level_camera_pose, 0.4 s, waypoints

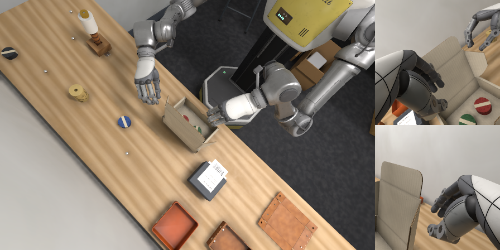R -33 634 286, 31 76 -57, -32 -48 -82, 22, tips 15 32 134, 25 69 135, 6 70 135, -11 70 132. L 183 595 217, -29 96 1, 85 26 46, 22, tips 15 -32 134, 25 -70 135, 6 -70 136, -11 -70 131. Base. Camera 825, 13 95 28, 99 -14 0
R492658321531576443468452418022t500500500i500500500m500500500r500500500 L546649304471596501585526546022t500500500i500500500m500500500r500500500 B500500500

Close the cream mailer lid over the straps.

R492658321531576443468452418036t499493500i500508500m500507500r500508500 L549648293457589513584535541036t499507500i500493500m500493500r500493500 B501500500
